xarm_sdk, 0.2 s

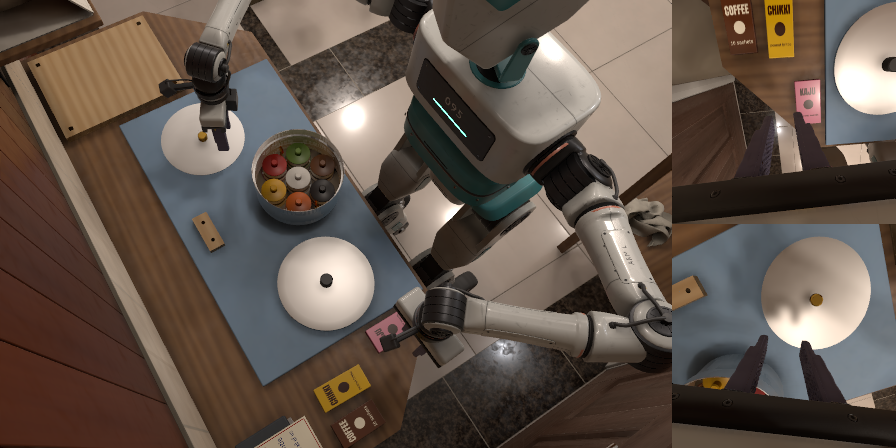R 480 -319 111, -1 1 -100, -56 -83 0, 46. L 420 290 153, 0 0 -100, 0 -100 0, 28. Base. Camera 711 334 1259, -26 -27 -93, -82 57 6
right.set_servo_cartesian([480.2, -319.4, 110.9, -179.8, 0.7, -33.9])
right.set_gripper_position(303)
left.set_servo_cartesian([420.0, 290.4, 152.5, -180.0, 0.1, -0.1])
left.set_gripper_position(188)
base.move(0.0, 0.0, 0.0)

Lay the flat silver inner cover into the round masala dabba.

right.set_servo_cartesian([492.1, -351.4, 91.8, -179.8, -0.1, -24.7])
left.set_servo_cartesian([420.0, 290.4, 152.5, -179.9, 0.1, -0.1])
